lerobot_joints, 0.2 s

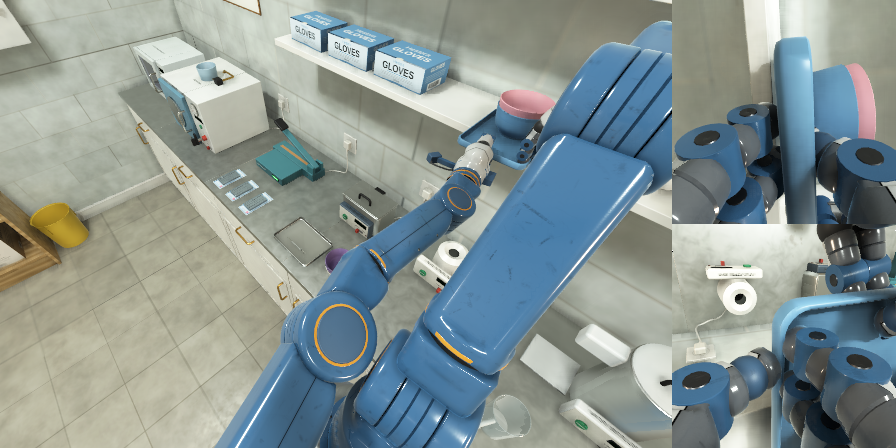R joints 80 11 -10 73 -154 -77 85, 133 -685 649, 40 0 -92, 92 0 40, 0, tips 0 -13 115, 16 8 118, -15 8 119. L joints -64 100 53 30 10 -15 109, 222 -658 625, 23 -97 -3, 0 -3 100, 0, tips 0 12 115, 15 -9 119, -15 -8 119. Torso joints 530. Camera 37 -54 1021, 48 -44 -76, -68 -73 0
{"right_j1.pos": 79.9, "right_j2.pos": 11.2, "right_j3.pos": -9.8, "right_j4.pos": 73.0, "right_j5.pos": -154.1, "right_j6.pos": -76.8, "right_j7.pos": 84.6, "right_grip.pos": 0, "right_thumb_x.pos": 0.0, "right_thumb_y.pos": -13.1, "right_thumb_z.pos": 114.8, "right_index_x.pos": 15.7, "right_index_y.pos": 7.5, "right_index_z.pos": 118.3, "right_middle_x.pos": -15.4, "right_middle_y.pos": 7.6, "right_middle_z.pos": 119.3, "left_j1.pos": -64.1, "left_j2.pos": 100.2, "left_j3.pos": 53.0, "left_j4.pos": 30.3, "left_j5.pos": 10.2, "left_j6.pos": -14.8, "left_j7.pos": 109.2, "left_grip.pos": 0, "left_thumb_x.pos": 0.0, "left_thumb_y.pos": 12.2, "left_thumb_z.pos": 114.6, "left_index_x.pos": 15.1, "left_index_y.pos": -8.9, "left_index_z.pos": 118.9, "left_middle_x.pos": -15.0, "left_middle_y.pos": -7.7, "left_middle_z.pos": 119.4, "t1.pos": 529.7}

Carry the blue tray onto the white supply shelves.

{"right_j1.pos": 80.0, "right_j2.pos": 11.4, "right_j3.pos": -9.8, "right_j4.pos": 74.1, "right_j5.pos": -153.7, "right_j6.pos": -75.7, "right_j7.pos": 84.2, "right_grip.pos": 0, "right_thumb_x.pos": 0.0, "right_thumb_y.pos": 2.7, "right_thumb_z.pos": 103.0, "right_index_x.pos": 15.4, "right_index_y.pos": -4.5, "right_index_z.pos": 110.4, "right_middle_x.pos": -16.2, "right_middle_y.pos": -8.4, "right_middle_z.pos": 109.3, "left_j1.pos": -63.3, "left_j2.pos": 101.3, "left_j3.pos": 55.6, "left_j4.pos": 31.3, "left_j5.pos": 4.8, "left_j6.pos": -16.1, "left_j7.pos": 111.7, "left_grip.pos": 0, "left_thumb_x.pos": 1.0, "left_thumb_y.pos": -4.0, "left_thumb_z.pos": 101.8, "left_index_x.pos": 14.3, "left_index_y.pos": 3.2, "left_index_z.pos": 111.0, "left_middle_x.pos": -16.9, "left_middle_y.pos": 6.0, "left_middle_z.pos": 110.5, "t1.pos": 530.7}
